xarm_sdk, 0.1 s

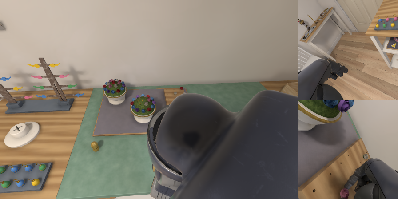R 183 -610 51, -23 -25 -94, 74 -67 0, 9, tips 15 30 124, 15 63 126, 6 44 74, -10 40 66, -21 39 59. L 422 443 294, 0 0 -100, -100 0 0, 96, tips 15 12 123, 21 -106 124, 4 -106 125, -13 -107 122, -28 -104 102. Base. Head -60 43. Camera 73 -71 638, 36 -63 -68, -87 -50 0
right.set_servo_cartesian([183.3, -609.6, 50.5, 180.0, 20.0, 47.8])
right.set_gripper_position(75)
right.move_thumb(14.9, 29.9, 124.2)
right.move_index(15.3, 63.0, 125.5)
right.move_middle(6.4, 43.8, 74.2)
right.move_ring(-9.8, 40.2, 66.0)
right.move_little(-21.0, 39.4, 59.1)
left.set_servo_cartesian([422.1, 443.0, 294.0, 179.9, -0.1, -90.0])
left.set_gripper_position(850)
left.move_thumb(15.1, 12.0, 123.1)
left.move_index(21.1, -105.7, 124.2)
left.move_middle(4.0, -106.2, 125.3)
left.move_ring(-12.5, -106.9, 121.5)
left.move_little(-28.1, -104.4, 102.2)
base.move(0.0, 0.0, 0.0)
head.move(-60.2, 43.0)

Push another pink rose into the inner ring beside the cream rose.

right.set_servo_cartesian([183.3, -609.8, 55.5, 180.0, 20.0, 47.8])
right.set_gripper_position(61)
right.move_thumb(14.8, 30.6, 123.9)
right.move_index(15.3, 60.7, 124.4)
right.move_middle(6.4, 43.8, 71.7)
right.move_ring(-9.8, 40.2, 63.5)
right.move_little(-21.0, 39.4, 57.6)
left.set_servo_cartesian([422.1, 442.8, 294.1, 179.8, -0.2, -90.0])
base.move(-0.2, -0.1, 0.0)
head.move(-60.0, 43.1)
